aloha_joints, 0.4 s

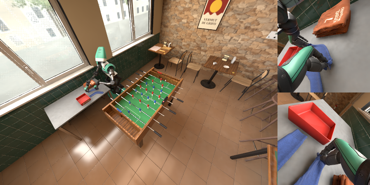R joints 48 0 -45 70 7 -69 35, 607 43 39, 3 0 -100, 99 17 3, 0, tips 14 39 125, 22 50 126, 6 51 126, -12 47 122, -27 49 109. L joints 38 55 -57 121 48 -53 14, 421 98 39, 0 -2 -100, -70 71 -1, 0, tips 16 -41 125, 23 -52 126, 6 -50 125, -12 -47 122, -27 -49 109. Torso joints 259. Base. Camera 635 1816 1436, -41 -53 -74, -74 67 -6
[0.672, 0.955, -0.987, 2.107, 0.842, -0.933, 0.240, 0.00, 0.016, -0.041, 0.125, 0.023, -0.052, 0.126, 0.006, -0.050, 0.125, -0.012, -0.047, 0.122, -0.027, -0.049, 0.109, 0.832, -0.001, -0.779, 1.228, 0.123, -1.198, 0.606, 0.00, 0.014, 0.039, 0.125, 0.022, 0.050, 0.126, 0.006, 0.051, 0.126, -0.012, 0.047, 0.122, -0.027, 0.049, 0.109, 0.259, 0.000, 0.000, 0.000]

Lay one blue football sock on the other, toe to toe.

[0.691, 1.012, -0.952, 2.148, 0.916, -0.952, 0.223, 0.00, 0.021, -0.083, 0.100, 0.018, -0.027, 0.114, 0.005, -0.038, 0.119, -0.012, -0.048, 0.122, -0.027, -0.049, 0.109, 0.878, -0.015, -0.801, 1.240, 0.146, -1.250, 0.627, 0.00, 0.021, 0.081, 0.100, 0.018, 0.025, 0.113, 0.005, 0.037, 0.119, -0.012, 0.047, 0.122, -0.028, 0.049, 0.109, 0.260, 0.000, 0.000, 0.000]
